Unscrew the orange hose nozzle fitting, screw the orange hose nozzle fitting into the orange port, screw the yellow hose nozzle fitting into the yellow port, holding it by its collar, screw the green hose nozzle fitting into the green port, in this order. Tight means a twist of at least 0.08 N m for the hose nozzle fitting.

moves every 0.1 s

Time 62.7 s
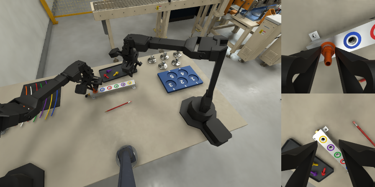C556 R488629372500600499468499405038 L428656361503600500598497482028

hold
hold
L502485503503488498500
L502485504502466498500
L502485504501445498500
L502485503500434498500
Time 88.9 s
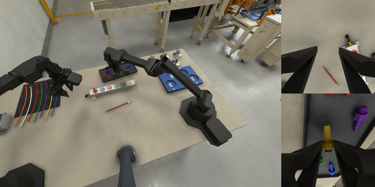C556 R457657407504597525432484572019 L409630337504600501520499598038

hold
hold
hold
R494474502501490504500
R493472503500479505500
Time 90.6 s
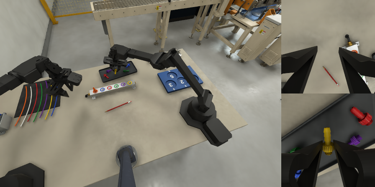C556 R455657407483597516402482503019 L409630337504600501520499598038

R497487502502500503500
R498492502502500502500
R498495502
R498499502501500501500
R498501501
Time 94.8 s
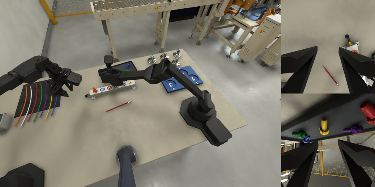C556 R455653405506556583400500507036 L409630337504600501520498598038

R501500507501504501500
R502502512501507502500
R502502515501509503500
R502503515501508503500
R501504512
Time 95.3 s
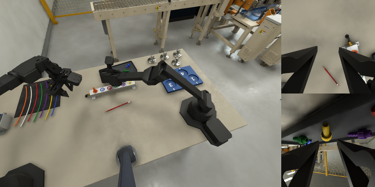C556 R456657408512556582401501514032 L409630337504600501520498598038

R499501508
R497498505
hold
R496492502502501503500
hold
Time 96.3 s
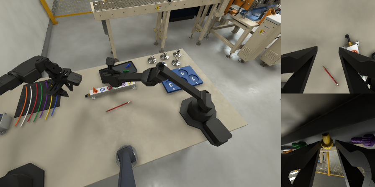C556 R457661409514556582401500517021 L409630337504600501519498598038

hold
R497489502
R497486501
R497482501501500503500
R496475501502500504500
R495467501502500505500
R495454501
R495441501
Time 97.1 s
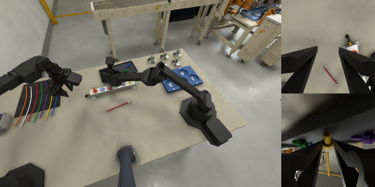C556 R457658409515556582401501517019 L409630337504600501519498598038

R496436501502500506500
R496439500
R496451500
hold
R496469500
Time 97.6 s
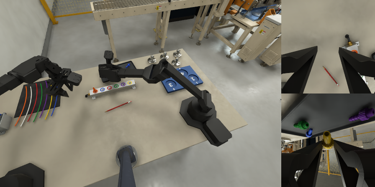C556 R457649409514556582401501517019 L409630337504600501519498598038

hold
R496470499502499504500
R500469496499494495500
R504467491496487484500
R510465485493479472500
R514466479490474463500
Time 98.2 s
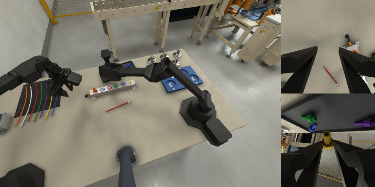C556 R459646407516558580404526500019 L409630337504600501519498598038

R516469476488470458500
R517473476487468456500
R518477477486467456500
R519479478486467457500
R519480478485466458500
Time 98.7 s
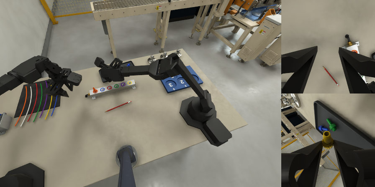C556 R467644397520563575454574451019 L409630337504600501519498598038

R518481478485465458500
R518482478484465459500
R518483478483465459500
R517484478483464460500
R517484478482463461500
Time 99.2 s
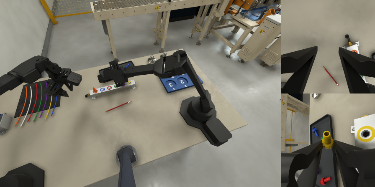C556 R474644390525567570529564429019 L409630337504600501519498598038

R517485477482463461500
R517486477481463462500
R516490479482465465500
R514494482484469470500
R510500488490479481500
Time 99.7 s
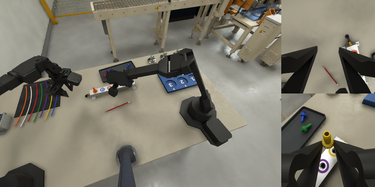C556 R481646380529570565589505454019 L409630337504600501519498598038

R505505494
R500508498499496499500
R498511500500499501500
R498512501
R498512501
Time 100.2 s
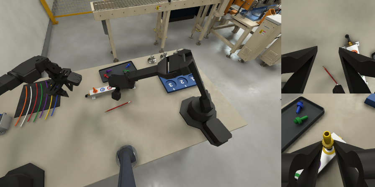C556 R482651379529571564591500459019 L409630337504600501519498598038

R498506501
hold
R499499501
hold
hold
R499498501
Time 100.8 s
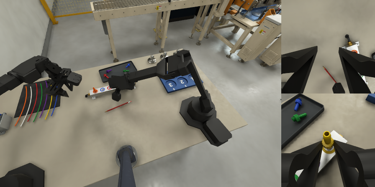C556 R482653379529571564591499459019 L409630337504600501519498598038

R499500501
R500502501
R500503501
R500503501
R499502501
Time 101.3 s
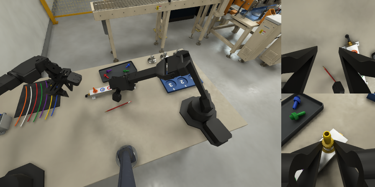C556 R482655379529571564591500459019 L409630337504600501519498598038

R499501501
R499500501
hold
hold
R497491501501500502500
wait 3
R497491501501500502524
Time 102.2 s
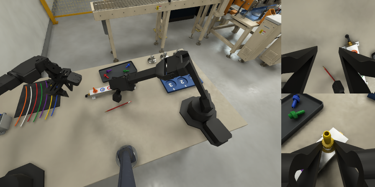C556 R482656379530571564591499459019 L409630337504600501519498598038

hold
hold
hold
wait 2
R498490500
R497485500
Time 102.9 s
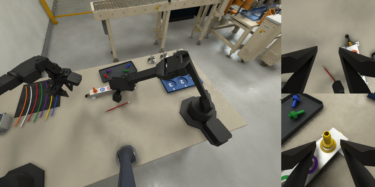C556 R482656379530571564591499459043 L409630337504600501519498598038

R496479500501499503500
R495470501498496503500
R494460501493492502500
R495455502485485500500
R496456504478479497500
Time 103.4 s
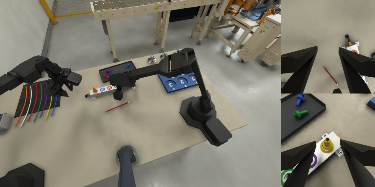C556 R483650379527576559595489471043 L409630337504600501519498598038

R496463505474473496500
R496471504473470497500
R495478503473468499500
R495482501473466501500
R495484501474465502500
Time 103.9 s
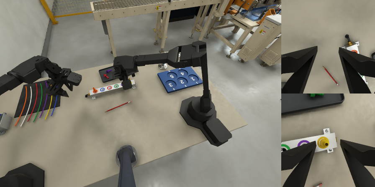C556 R483646379515593533594476525043 L409630337504600501519498598038

R496485501476465504500
R496485501477465506500
R496485501479466509500
R496491501482471509500
R497499502486479508500
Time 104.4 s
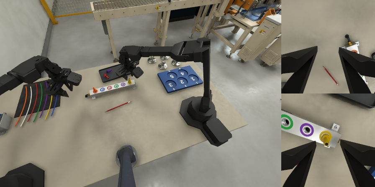C556 R483647380502600505569495572043 L409630337504600501519498598038

R498504500492488506500
R499508499496494503500
R499508498498498501500
hold
hold
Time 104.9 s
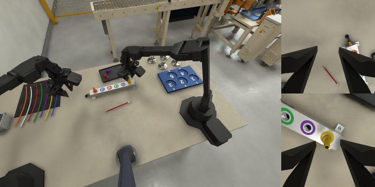C556 R483650379500600499564501577043 L409630337504600501519498598038

hold
R498500500500500501489
R498504500
R497508500
R497511499
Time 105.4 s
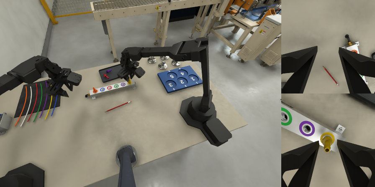C556 R483652379500600499564501577032 L409630337504600501519498598038

R497510499
R497508498
R497504498
hold
R498499499
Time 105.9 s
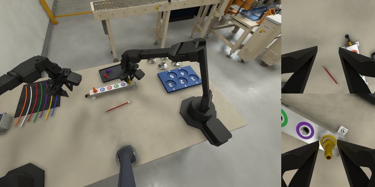C556 R482655379500600499564501577032 L409630337504600501519498598038

hold
R498498500501500502468
R498497500
hold
hold
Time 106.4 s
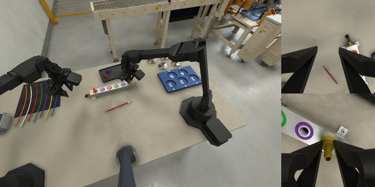C555 R482656379500600499564501577019 L409630337504600501519498598038

R498495499500504501500
R498495499500523501500
R498495500500545501500
R498495500500562501500
R498495500500568501500
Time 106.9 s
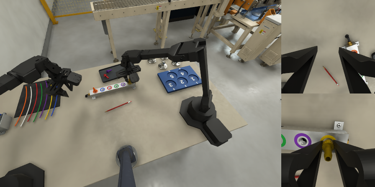C556 R482656379500600499594501534019 L409630337504600501519498598038

R498495500500569501500
R498494500500569501500
R498494500500569501500
R498494500500569501500
R498494500500569501500
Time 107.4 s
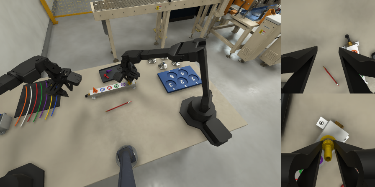C556 R482656379499600499577500436019 L409630337504600501519498598038

R498493500500569501500
R498493500500569501500
R498493500500569501500
R498493500500568501500
R498493500499569501500
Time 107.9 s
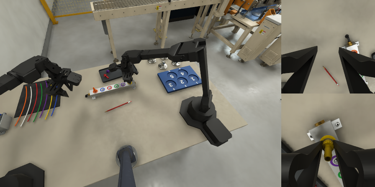C556 R482656379499600500484500401019 L409630337504600501519498598038

R498492500499569501500
R497492500499569501500
R497492500499569502500
R497492500500569502500
R497492500500569502500
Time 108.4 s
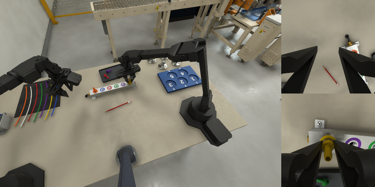C556 R482656379499600500407499465019 L409629337504600501519498598038

R497491500500569502500
R497491500500569502500
R497491500500569502500
R497491500500569502500
R497490500500569502500
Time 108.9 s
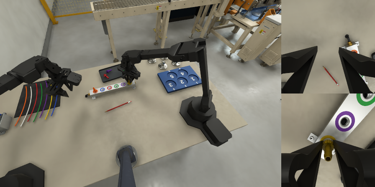C556 R482656379500600500422500563019 L409629337504600501519498598038

R497490500500569502500
R496490500500569503500
R496489500500569503500
R496489501500565503500
R496489501501546503500
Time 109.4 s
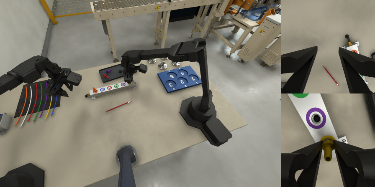C556 R482656379500600499512501599019 L409629337504600501519498598038

R496489501501524503500
hold
hold
R497492502501499502500
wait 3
R497492502501500502510
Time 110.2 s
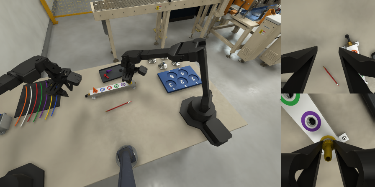C556 R482656379500600499524501597019 L409629337504600501519498598038

hold
hold
hold
R497491502501492503500
R496490502502471503500
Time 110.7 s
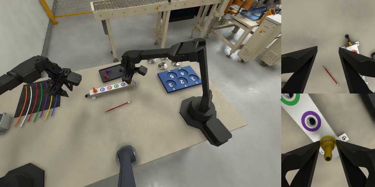C556 R482656379500600499522501598029 L409629337504600501519498598038

R496489502502450503500
R496488502502436502500
R497488502502432502500
R496488502502431502500
R495488502502431503500
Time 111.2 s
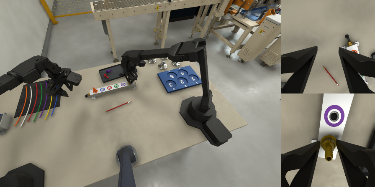C556 R482656379500600499447501585029 L409629337504600501519498598038

R495488502502431503500
R495488502502431503500
R495487502502432503500
R495487502502431503500
R495487502502431503500
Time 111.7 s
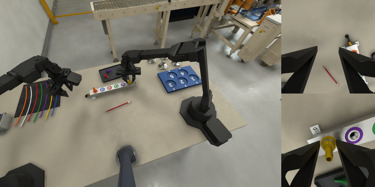C556 R483656379500600499401500487029 L409629337504600501519498598038

R495487502503431503500
R495487502503431503500
R495487502503431503500
R494487502502431504500
R494487502502431504500
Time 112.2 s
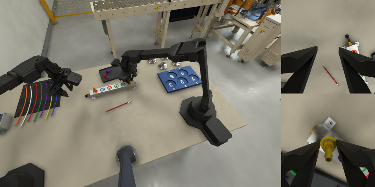C556 R483656379500600499461500408029 L409629337504600501519498598038

R495487502502431504500
R495487502502431503500
R495487503503431503500
R495487503503431503500
R495487502503431503500
